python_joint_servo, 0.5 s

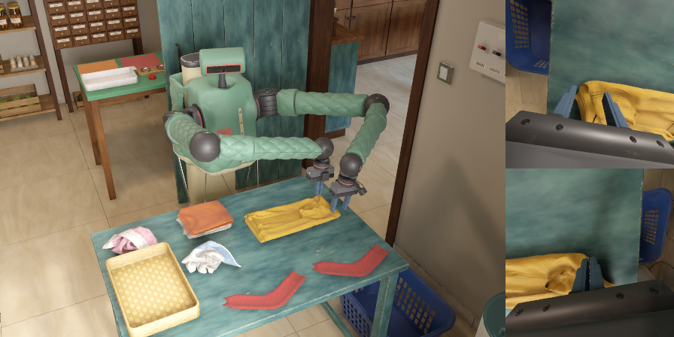R joints 109 13 -105 103 -78 81 -91, 678 138 43, 6 -8 -99, 5 100 -8, 3. L joints 102 41 -99 97 105 -82 -128, 806 149 43, -6 -14 -99, -5 -99 14, 48. Torso joints 447. Base. Camera 2075 -952 1282, -74 41 -54, 49 87 -1
right.servo_j([1.908, 0.229, -1.828, 1.794, -1.365, 1.409, -1.587])
right.gripper.move(0.003)
left.servo_j([1.773, 0.709, -1.736, 1.701, 1.835, -1.437, -2.228])
left.gripper.move(0.048)
torso.move(0.447)
base.move(0.000, 0.000, 0.000)

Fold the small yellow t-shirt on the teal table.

right.gripper.move(0.000)
left.servo_j([1.747, 0.725, -1.734, 1.716, 1.812, -1.403, -2.231])
